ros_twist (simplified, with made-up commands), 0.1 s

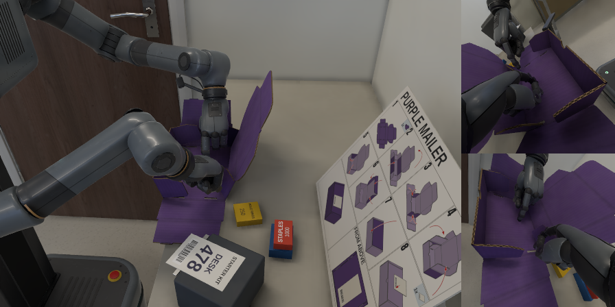R 519 -61 817, 1 3 -100, 63 77 3, 0, tips 35 77 95, 29 109 121, 6 41 65, -13 38 59. L 514 138 795, -1 5 -100, -16 99 5, 0, tips 35 -77 95, 30 -110 120, 6 -40 64, -13 -37 59. Base. Camera 647 -687 1394, -8 80 -59, 100 8 -2

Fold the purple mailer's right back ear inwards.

right_twist: {linear: {x: 0.000, y: -0.006, z: 0.003}, angular: {x: -0.02, y: -0.02, z: 0.03}}
right_gripper: {position: 0.000}
right_thumb: {thumb_x: 0.000, thumb_y: 0.000, thumb_z: 0.000}
right_index: {index_x: 0.000, index_y: 0.000, index_z: 0.000}
right_middle: {middle_x: 0.000, middle_y: 0.000, middle_z: 0.000}
right_ring: {ring_x: 0.000, ring_y: 0.000, ring_z: 0.000}
left_twist: {linear: {x: 0.000, y: 0.000, z: 0.000}, angular: {x: 0.00, y: 0.00, z: 0.00}}
left_gripper: {position: 0.000}
left_thumb: {thumb_x: 0.000, thumb_y: 0.000, thumb_z: 0.000}
left_index: {index_x: 0.000, index_y: 0.000, index_z: 0.000}
left_middle: {middle_x: 0.000, middle_y: 0.000, middle_z: 0.000}
left_ring: {ring_x: 0.000, ring_y: 0.000, ring_z: 0.000}
cmd_vel: {linear: {x: 0.000, y: 0.000}, angular: {z: 0.00}}
